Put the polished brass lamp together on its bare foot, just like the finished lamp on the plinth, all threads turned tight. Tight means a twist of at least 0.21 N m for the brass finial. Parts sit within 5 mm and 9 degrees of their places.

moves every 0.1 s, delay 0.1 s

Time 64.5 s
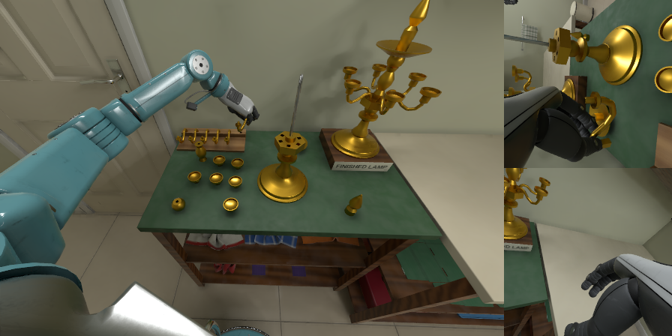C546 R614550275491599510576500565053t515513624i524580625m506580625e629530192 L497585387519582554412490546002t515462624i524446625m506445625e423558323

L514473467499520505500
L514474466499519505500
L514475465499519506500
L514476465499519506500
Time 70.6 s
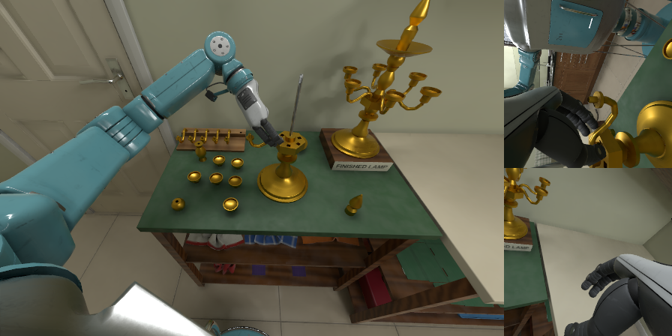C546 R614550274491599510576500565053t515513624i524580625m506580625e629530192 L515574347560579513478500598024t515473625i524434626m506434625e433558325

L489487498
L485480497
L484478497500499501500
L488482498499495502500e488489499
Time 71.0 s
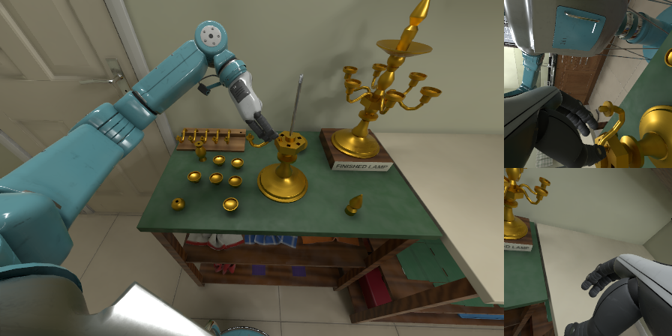C546 R614550274491599510576500565053t515513624i524580625m506580625e629530192 L511568347560579513478500598024t515473625i524434626m506433625e431557325

L492488500499491503500
L495493502498487505500t500504500i500495500m501496500
L496494504497484506500t500510500i500490500m501490500
L496493506497483506500t500515500i500485500m500485500
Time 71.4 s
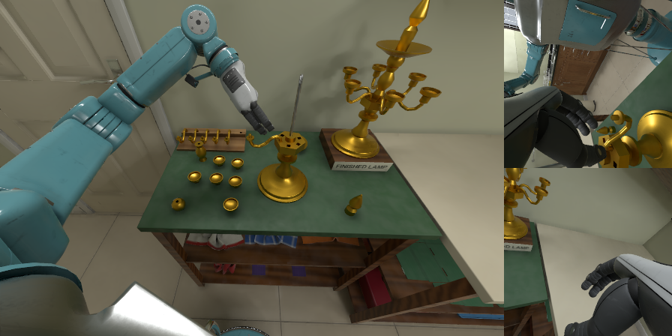C546 R614550275491599510576500565053t515513624i524580625m506580625e629530192 L507564347552583520464500593028t515475625i524432626m506431625e426553324

L495493507497482506500t500514500i500486500m500486500
L495494507496482506500
L494495508495482506500
L493496509495482505500
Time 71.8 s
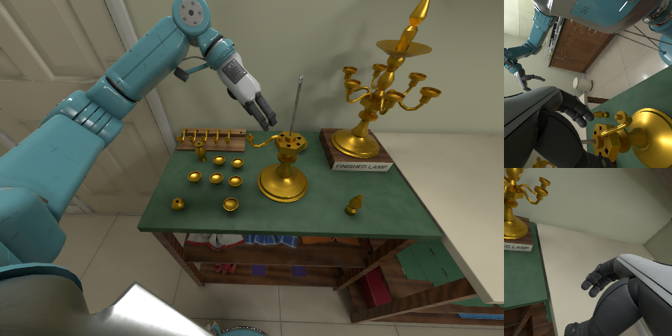C546 R614550275491599510576500565053t515513624i524580625m506580625e629530192 L505561350539588527441501581058t515489625i524416626m507416625e424551324

L493497510495483505500
L493498510495483505500
L492500510495482505500
L492503510495482504500e492494498
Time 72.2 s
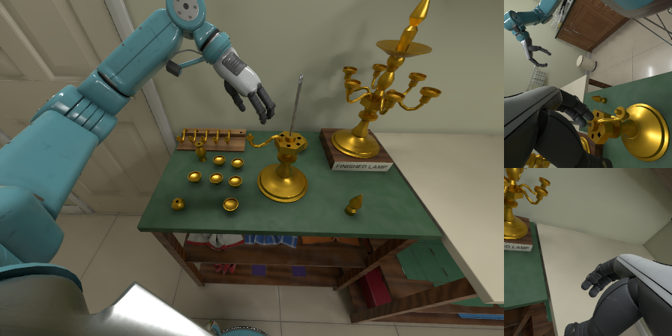C546 R614550275491599510576500565053t515513624i524580625m506580625e629530192 L501561354525593528423501564060t515490625i524416626m507416625e422548324

L492505511494482503500
L492506511494482503500
L491509510493482503500
L492511509493482503500
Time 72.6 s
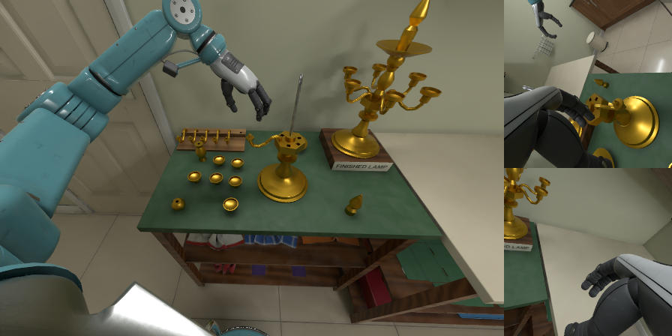C546 R614550274491599510576500565053t515513624i524580625m506580625e629530192 L497563359513596525409502541060t515490625i524416626m507416625e419547323

L492512509493482502500
L492513510494483501500
L492516510494483501500
L492518509493482501500
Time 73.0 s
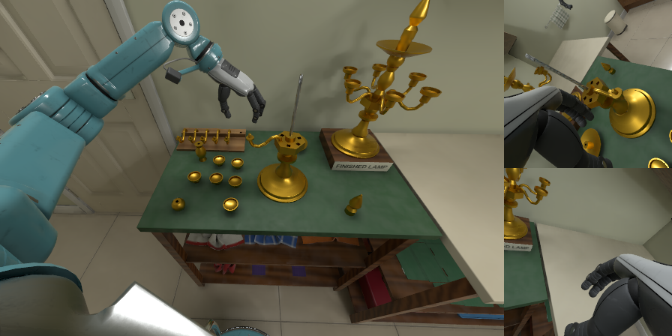C546 R614550275491599510576500565053t515513624i524580625m506580625e629530192 L493568362505598518401502517060t515490625i524416626m507416625e416548322

L491520509493482500500
L491522509493482500500
L492525508493482499500
L493528508493482499500
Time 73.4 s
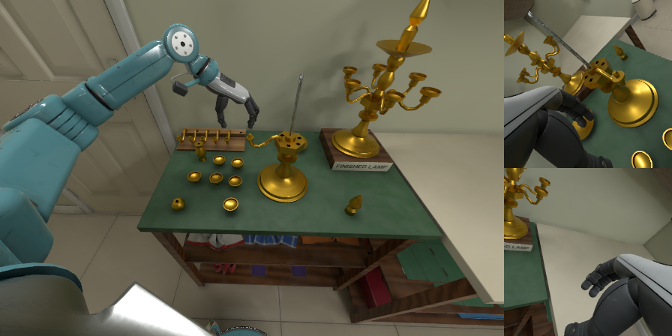C546 R614550274491599510576500565053t515513624i524580625m506580625e629530192 L490577366501600508400502490060t515490625i524416626m507416625e413550320

L493532507493483499500e491507494
L494537505494483498500
L495542504494482497500
L498541502495484497500
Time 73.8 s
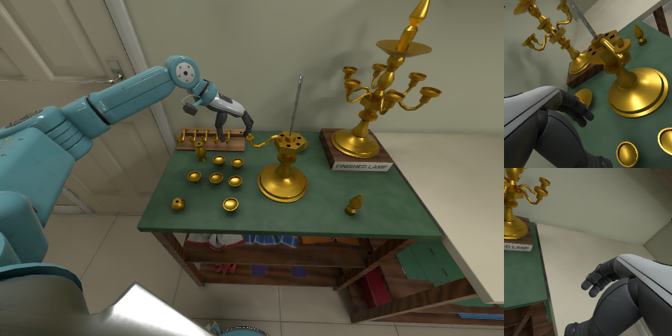C546 R614550275491599510576500565053t515513624i524580625m506580625e629530192 L487591368503600498406502465060t515490625i524416626m507416625e409554317

L499533501496488498500
L500521500497493499500
L500510500
hold
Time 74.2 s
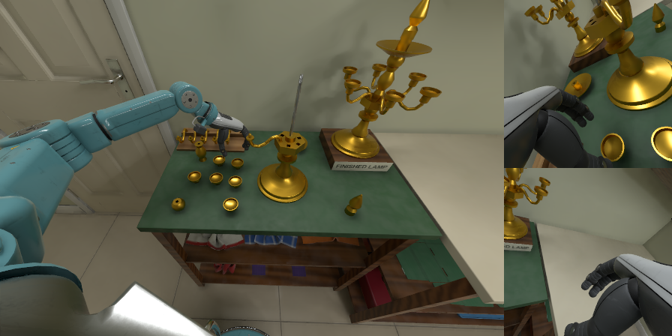C546 R614550275491599510576500565053t515513624i524580625m506580625e629530192 L487603368506600493413502451060t515490625i524416626m507416625e407559315

hold
hold
L501511499
L502521498501499500500
L502525498
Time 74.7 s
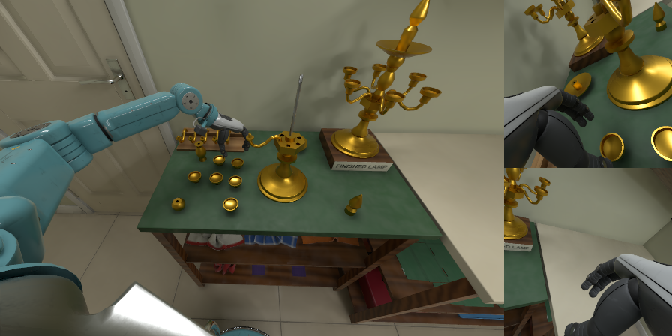C546 R614550275491599510576500565053t515513624i524580625m506580625e629530192 L487605368506600493413502451060t515490625i524416626m507416625e408560315

L501520499t500497500i500502500m500503500
L501518499i500500499m500501500
L501516499t500492499i500503499m500504499
L501510499t500500499i500500499m500501500
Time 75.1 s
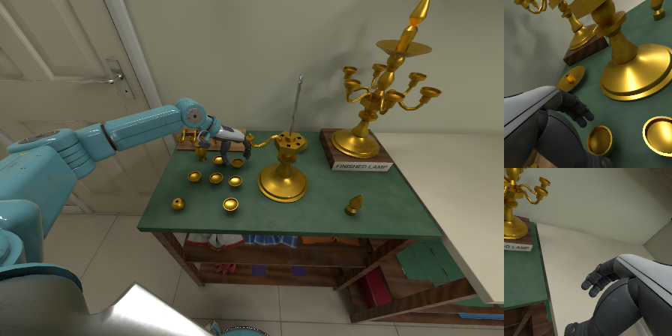C546 R614550275491599510576500565053t515513624i524580625m506580625e629530192 L488614368506600494413502450056t515489625i524417626m507417625e408563314

Lt500495499i500504500m500504499
Lt500503500i500501500m500500501
Lt500498500i500503500m500502500
Lt500496500i500505500m500505500
Lm500505500
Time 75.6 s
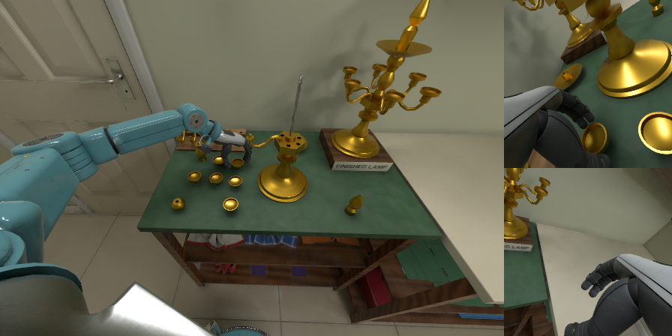C546 R614550275491599510576500565053t515513624i524580625m506580625e629530192 L488616367506600494413502450051t515486624i524420625m507420625e408564314

Lt500496500i500504500m500505500
Lt500497500i500504500m500505500
Lt500497500i500504500m500505500
Lt500501500i500504500m500502500
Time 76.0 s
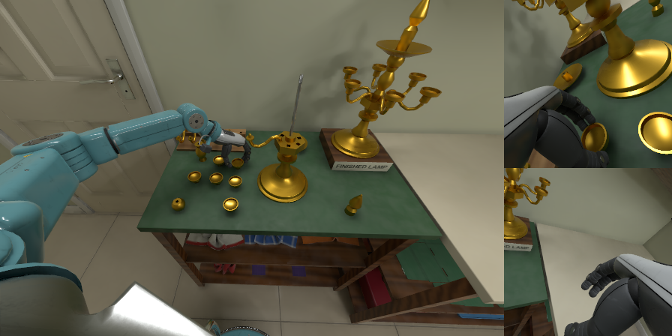C546 R614550275491599510576500565053t515513624i524580625m506580625e629530192 L488616367506600494413502450040t515481624i524425625m506426625e408564314

Li500499500
Lt500494499i500501500m500503499
Lt501487498i499503499m500505498
Lt501483497i499507499m500507498
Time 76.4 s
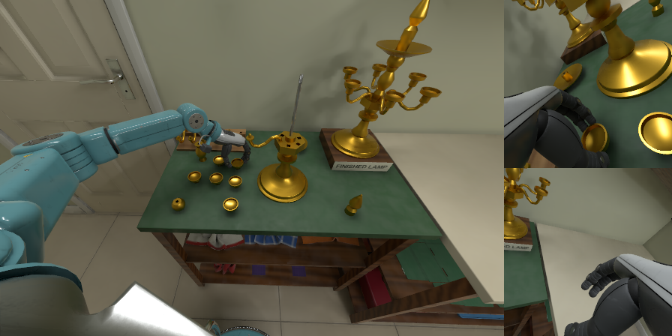C546 R614550275491599510576500565053t515513624i524580625m506580625e629530192 L488616367506600494413502450040t515482624i524427625m506428625e408564314

Lt501485498
Li499507499m500508498
hold
hold
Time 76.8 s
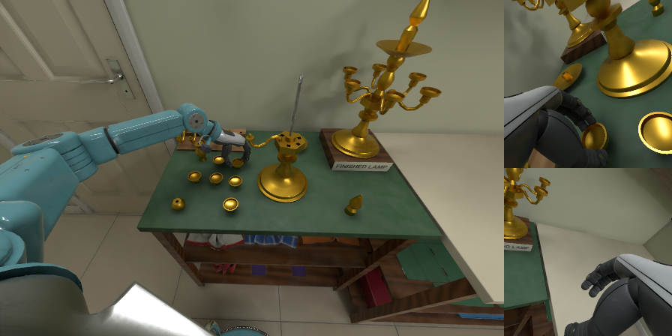C546 R614550275491599510576500565053t515513624i524580625m506580625e629530192 L488616367506600494413502450037t515479624i524427625m507428625e408564314

L500490500t501485497
L500479499
L501468498500501499500e496486502
L503462496
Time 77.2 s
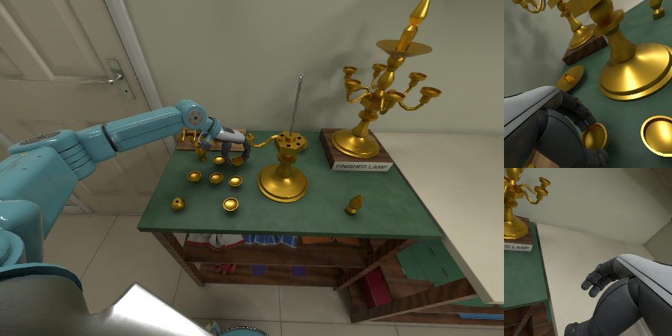C546 R614550275491599510576500565053t515513624i524580625m506580625e629530192 L488612367506600494413502451037t516479624i523428625m507428625e408563314

L505456493500502500500
L506452491500503500500
L507450490500504499500
L507450490500505499500
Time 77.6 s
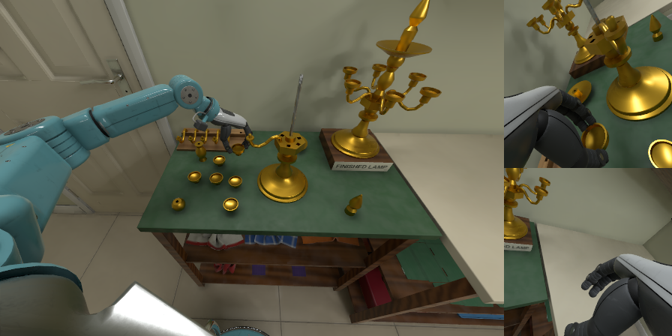C546 R614550275491599510576500565053t515513624i524580625m506580625e629530192 L490595365507600494412503453036t516479624i523428625m507428625e407556316

L508450489500507499500
L508451487500508499500
L508453486500510499500e510482508
L509456485500511498500
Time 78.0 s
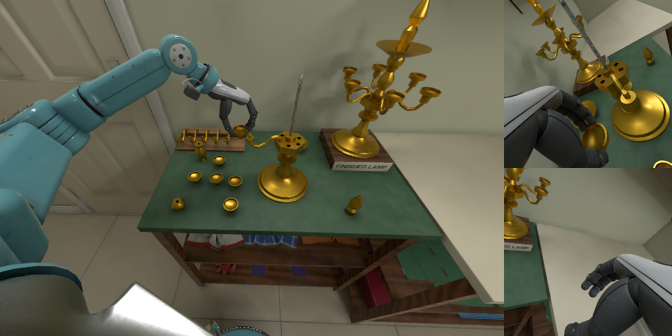C546 R614550275491599510576500565053t515513624i524580625m506580625e629530192 L493574360508600494408505461036t516479624i523428625m507428625e409551318

L508465487500510499500
L505476490500507499500
L503488494500504499500
hold
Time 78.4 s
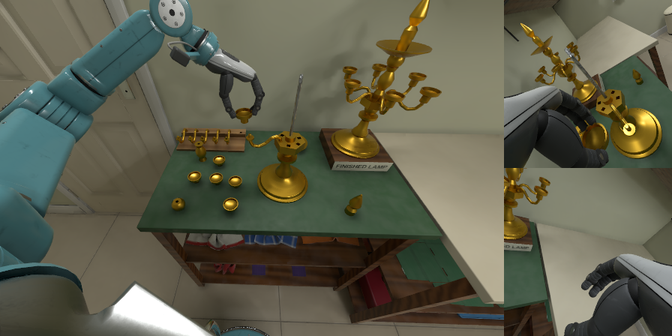C546 R614550274491599510576500565053t515513624i524580625m506580625e629530192 L496560354508599493404506474036t516479624i523428625m507428625e413545321

L500499500
hold
hold
L503501490499500500500
L505502481498500500500t500485497i500507499m499508498
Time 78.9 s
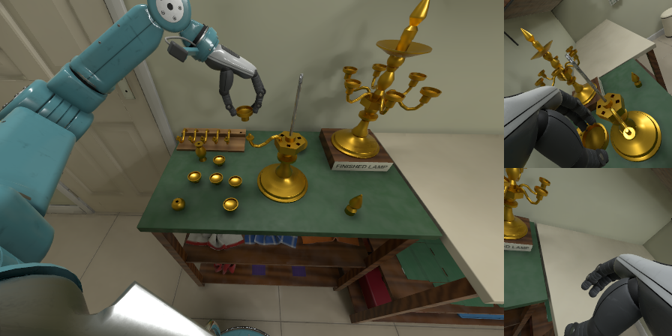C546 R614550275491599510576500565053t515513624i524580625m506580625e629530192 L496558354509599493403507475036t516479624i523428625m507428625e414545321

L506503477497500500500
L506503479
L504506486498500500500
L502508494
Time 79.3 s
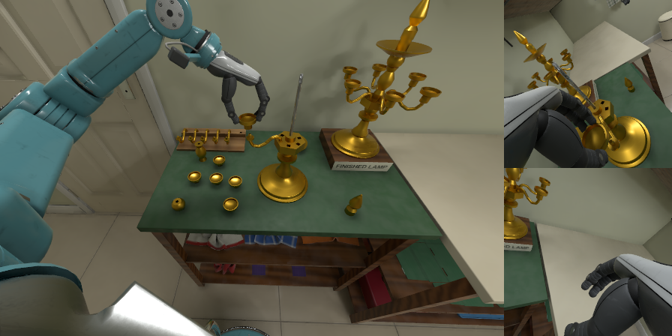C546 R614550275491599510576500565053t515513624i524580625m506580625e629530192 L498559345509599490403506475036t515479624i524428625m506428625e412546320

L501509499
L500508500
L500508500
L500507500
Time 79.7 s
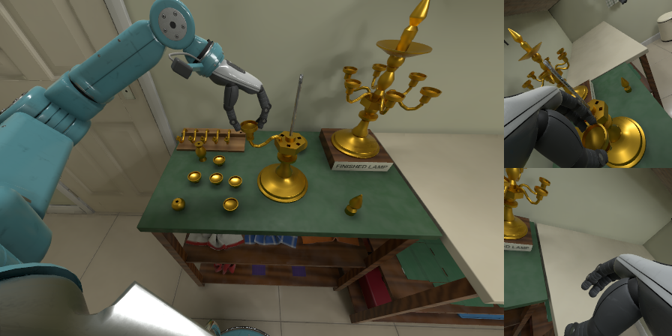C546 R614550274491599510576500565053t515513624i524580625m506580625e629530192 L499563344509599489403506475036t515479624i524428625m506428625e411547319

L500505500
hold
L500500500
hold
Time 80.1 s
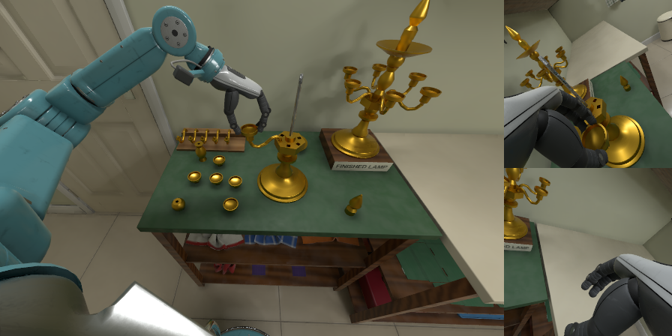C546 R614550275491599510576500565053t515513624i524580625m506580625e629530192 L499565344509599489403506475036t515479624i524428625m506428625e411548319

hold
Lt500492499i500503500m500504499
Lt501500500i500501500m500501500
Lt500501500i500499500m500499500
Lt500501500i500498500m500498500
Lt500501500i500497500m500497500
Lt500502500i500497500m500497500
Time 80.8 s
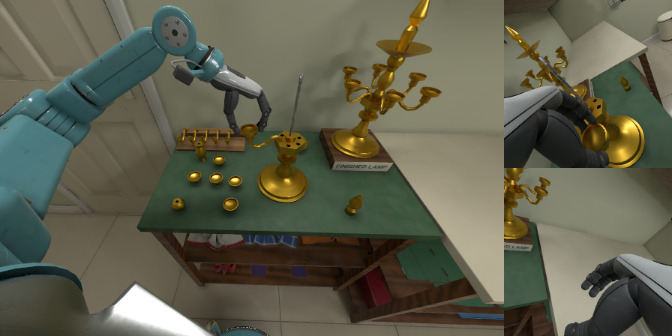C546 R614550275491599510576500565053t515513624i524580625m506580625e629530192 L499565344509599489403506475041t515481625i524426625m506426626e411548319

Lt500508500i500492500m500492500
Lt500507500
hold
hold
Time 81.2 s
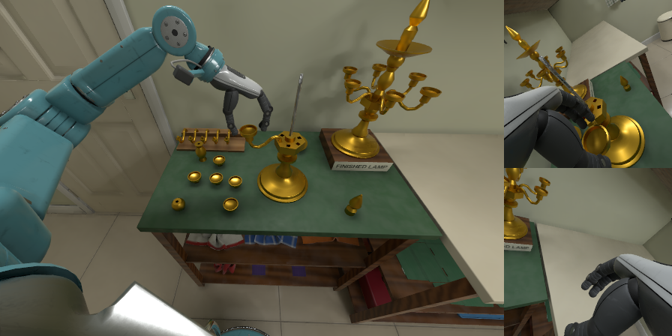C546 R614550275491599510576500565053t515513624i524580625m506580625e629530192 L499565344509599489403506475054t515488625i524418625m506418626e411548319

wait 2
L500494501
L499484502
L498477502
L498476502
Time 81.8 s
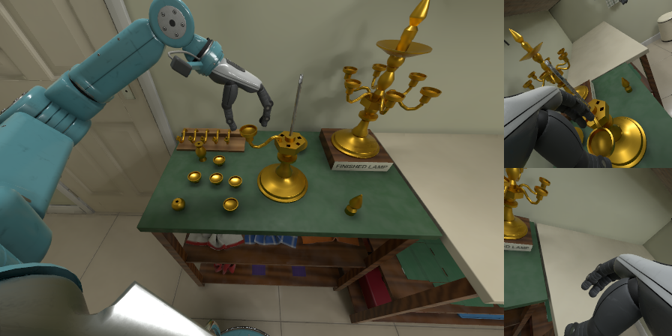C546 R614550275491599510576500565053t515513624i524580625m506580625e629530192 L499561344509599489403506475056t515489625i524418625m506418626e412547320

L497482508502501501500t500493500i499506500m500506500
L495494516506501502500t500487500i499511500m500512500
L492505527509502503500t500487500i500512500m500512500e500496500
L489512537512503504500t500493500i500508500
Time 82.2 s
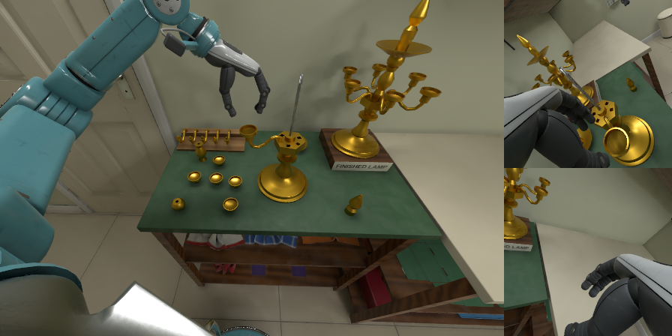C546 R614550275491599510576500565053t515513624i524580625m506580625e629530192 L497556349507600494403506477040t515481625i524425626m506426626e414544321

L486519542514503504500t501496499i500502500m500502499
L484527540516504504500t500499500i500502500m500503500
L483532536516505504500m500501500
L482536533516505504500t500495499i500504499m500504499
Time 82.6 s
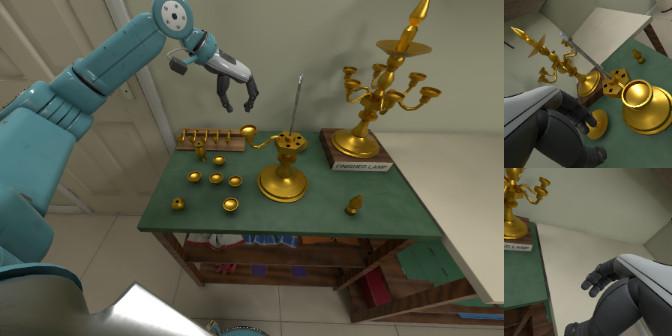C546 R614550275491599510576500565053t515513624i524580625m506580625e629530192 L491564366502599514402504483029t515475624i524431626m506431625e413545321

L483539530516505503500t500498500i500502500m500502500
L483540529517505503500t500496499i500502499m500502499
L483540529517505503500t501492498i499504499m500504499
L484541530516505502500t500499500i500501500m501500500
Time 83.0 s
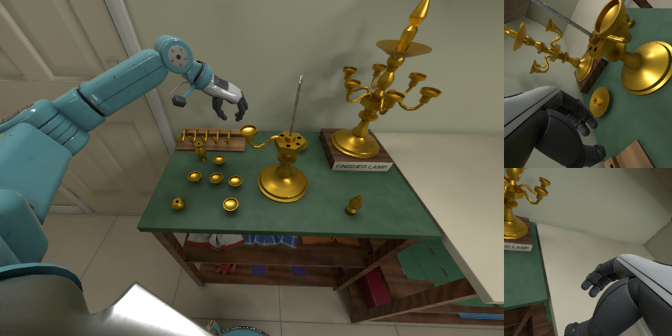C546 R614550275491599510576500565053t515513624i524580625m506580625e629530192 L484580380499593537400502491023t515472624i524434625m506434625e409551318

L486541530516506502500t500496499i500502500m500502500
L488540531517506502500t499505501i501498501m500498501
L491535527515506501500e501513497
L494527521512504501500t500504501
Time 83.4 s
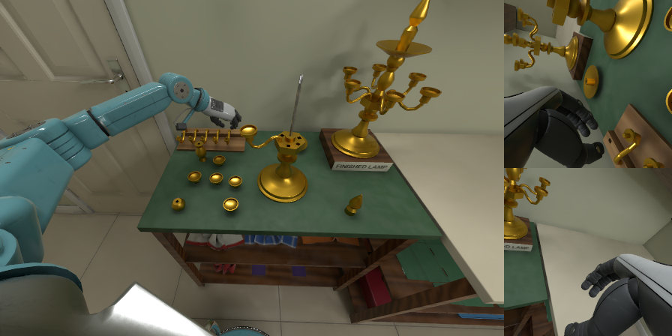C546 R614550275491599510576500565053t515513624i524580625m506580625e629530192 L478597394500582557400501500020t515470623i524435625m506435625e407558315

L497516513508502501500
L500507505504501500500
hold
hold
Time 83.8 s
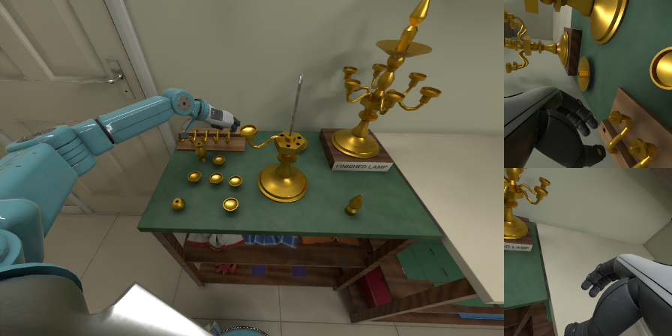C546 R614550275491599510576500565053t515513624i524580625m506580625e629530192 L477602399502576565400500503024t515473624i524434625m506434625e408562315

hold
L500508507499501500500
L501516513
L501519515
L501516513t500498500i500503500m500503500
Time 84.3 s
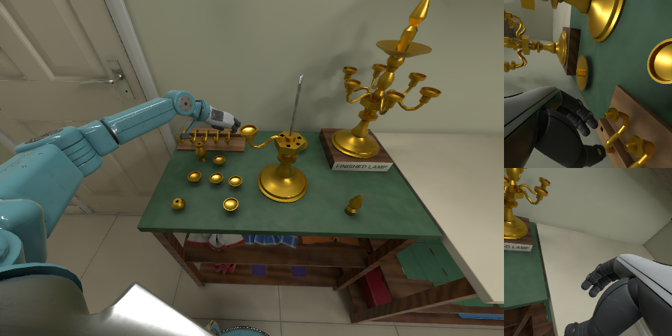C546 R614550275491599510576500565053t515513624i524580625m506580625e629530192 L477605401503577564400500504024t515473624i524434625m506434625e411563316

L501514511t500497500i499502500m500501500
L500512509t500493499i499504499m500503499
L500508506t499500500i500501500m500501500
Lt500497499i500503499m500503499
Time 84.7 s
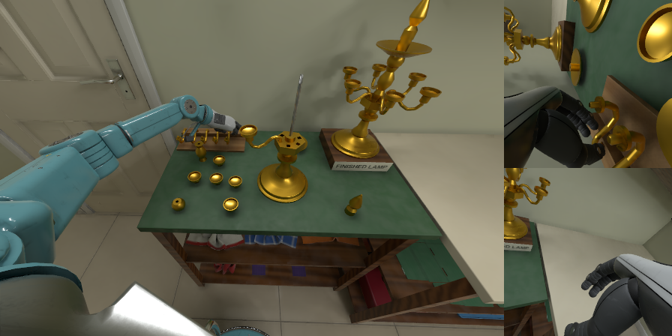C546 R614550275491599510576500565053t515513624i524580625m506580625e629530192 L477611406503577564400500504019t515470624i524436625m506436625e417566318

Lt500501501i500500501m500500501
Lt500498500i500501500m500501500
Lt500501501
Lt500496500i500505500m500505500
hold
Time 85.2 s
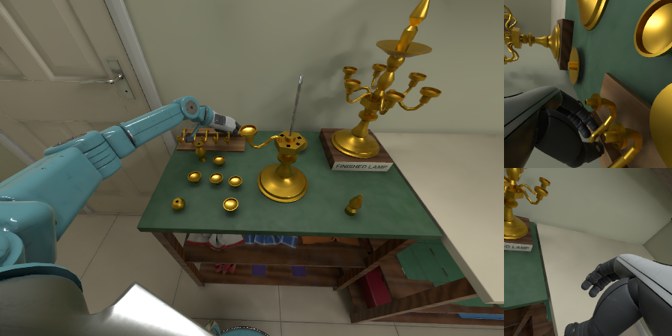C546 R614550275491599510576500565053t515513624i524580625m506580625e629530192 L478612406503577564400500504015t515468624i524438625m506438625e418567318

Lt500495500i500505500m500504500
Lt500496500i500505500m500505500
Lt500496500i500505500m500505500
Lt500501500i500506500m500502500
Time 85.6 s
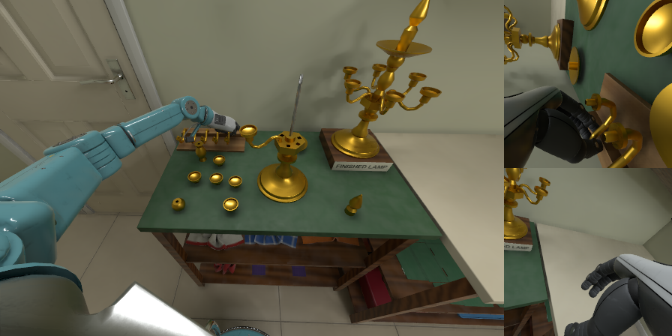C546 R614550275491599510576500565053t515513624i524580625m506580625e629530192 L478612406503577564400500504006t515464625i524444626m506443626e418567318

Lt500495499i499502499m500501499
Lt501490497i499503498m500503498
Lt501485495i498504497m500505497
L500500500500501500500
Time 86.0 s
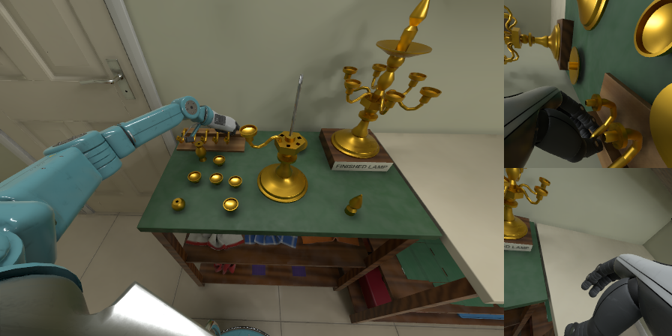C546 R614550275491599510576500565053t515513624i524580625m506580625e629530192 L477612407503577564400500504004t515463624i524445626m506444625e418567318

Lt501487495i499507497m499507497
Li499507498
Lt501488496
hold
L500495500
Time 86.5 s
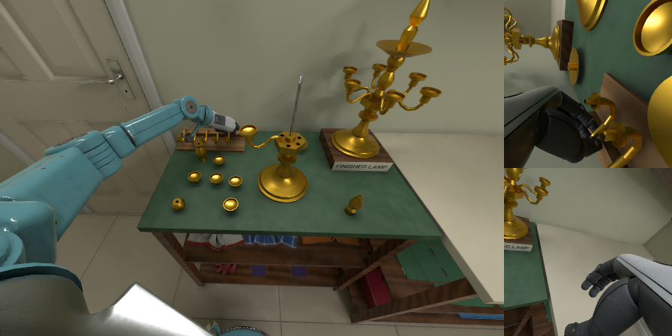C546 R614550275491599510576500565053t515513624i524580625m506580625e629530192 L477612407503577564400500505003t515462624i524445625m506444625e418567318

L500487500
L500477500
L500471499499500499500
L502465494498501498500
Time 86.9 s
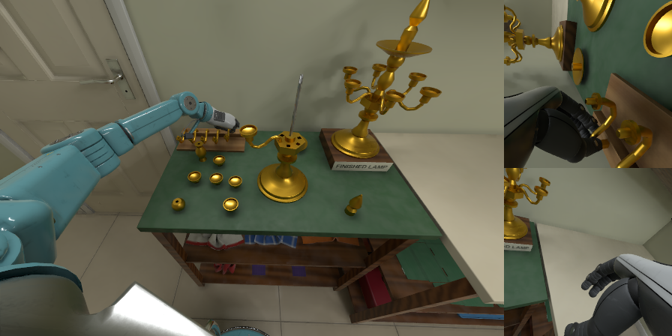C546 R614550275491599510576500565053t515513624i524580625m506580625e629530192 L478608406503577564400500505003t515463624i524446625m506445625e417565318

L506460486495503496500
L510457479494504495500e489483500
L513457474493504494500e489483499
L515458471493504494500e490485499
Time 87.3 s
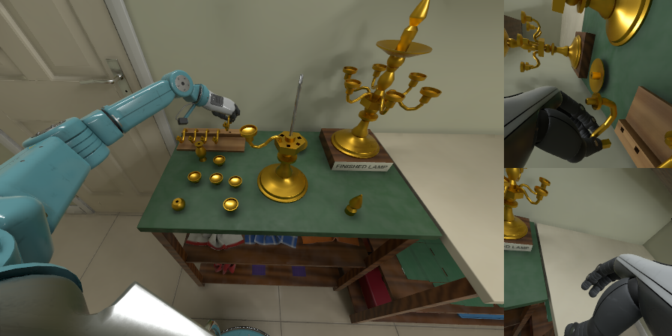C546 R614550275491599510576500565053t515513624i524580625m506580625e629530192 L480592401509580560400505508003t515463624i524446625m506445625e413559318

L516459469493504495500
L517461468494504495500
L518461467494503495500
L519463466494503496500
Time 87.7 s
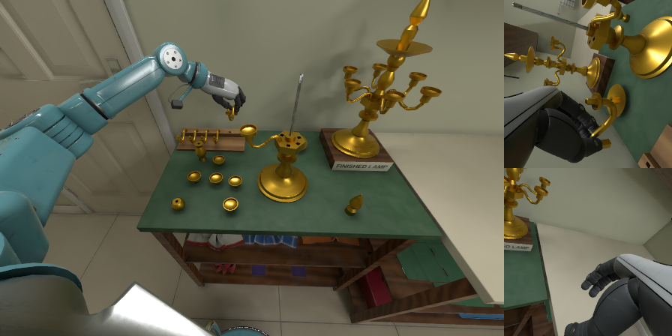C546 R614550274491599510576500565053t515513624i524580625m506580625e629530192 L487575388518584551402514512003t515463624i524446625m506445625e409553317

L520465465495504497500
L521468463496504497500
L522471461496503497500
R500500500 L524476459496503497500e504490503
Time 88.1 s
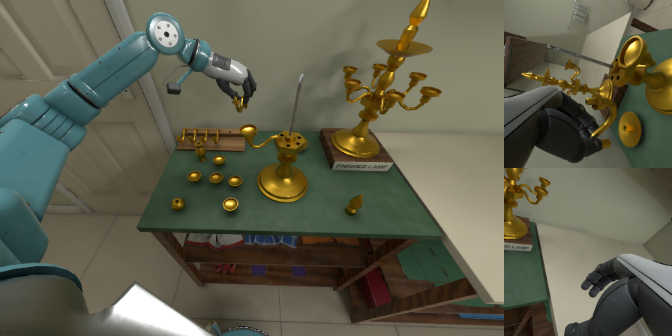C546 R614550274491599510576500565053t515513624i524580625m506580625e629530192 L495560373525586545403519516003t515463624i524446625m506445625e409549318

L527481458496503498500e505491503
L529491458497503498500e507495504
L530502458498503498500
L530513461498503499500
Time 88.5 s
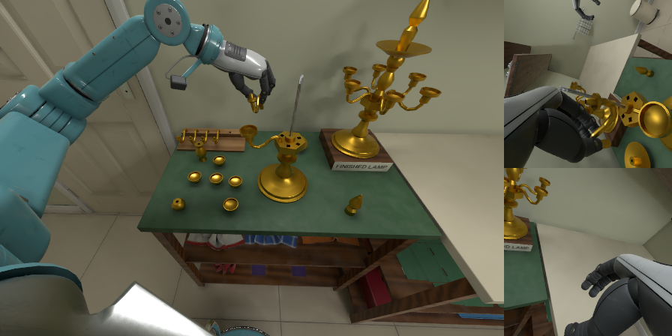C546 R614550275491599510576500565053t515513624i524580625m506580625e629530192 L507553356529587540404523518003t515463624i524446625m506445625e411546319

L529522465498503499500
L525526471499503499500
L518524480
L510516488499501500500
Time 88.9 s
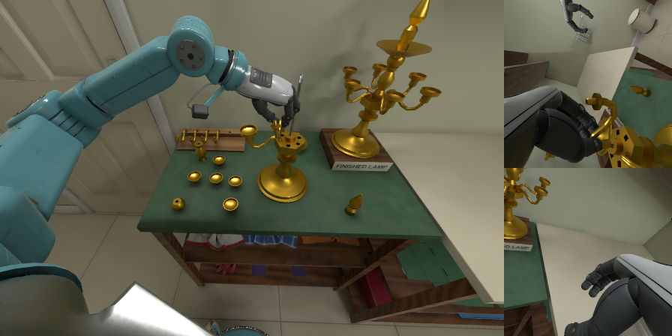C546 R614550275491599510576500565053t515513624i524580625m506580625e629530192 L518561341531587537406525522003t515463624i524446625m506445625e415550321

L504507495499501500500
Lt500487496m500505498
hold
hold
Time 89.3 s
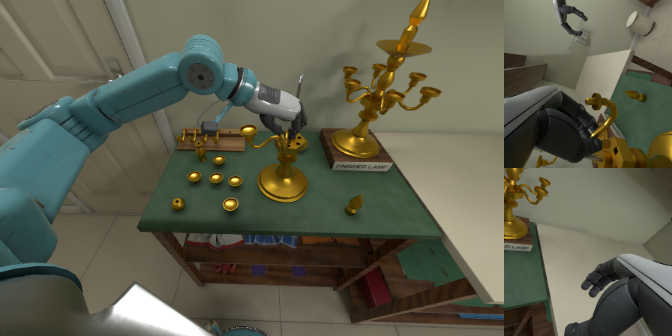C546 R614550275491599510576500565053t515513624i524580625m506580625e629530192 L521565338532588536406525523003t515463624i524446625m506444625e416552321

L500503504499501497500
L500506508499502495500
L499507508499501496500
L499507504
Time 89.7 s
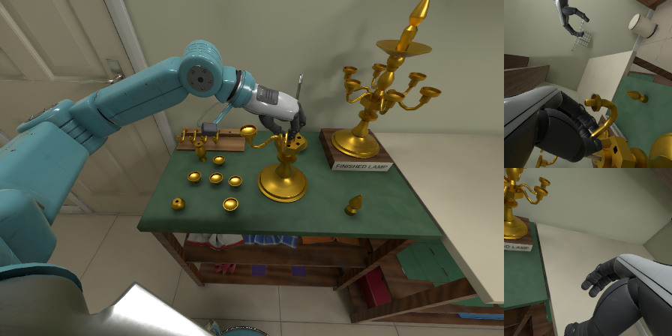C546 R614550275491599510576500565053t515513624i524580625m506580625e629530192 L521566340535587535407528524003t515462624i524446625m506444625e415553321

L500506501
L500505500
L500503500
L500502500
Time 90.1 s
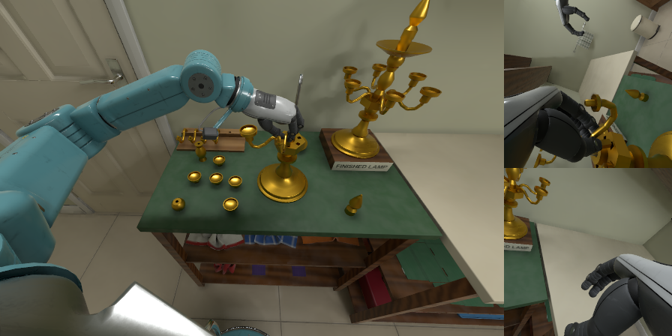C546 R614550275491599510576500565053t515513624i524580625m506580625e629530192 L521569341537586534408530524003t515463624i524446625m506444625e414555320

L499501500
L499501501
L498500501501500499500
L498500500502500499500
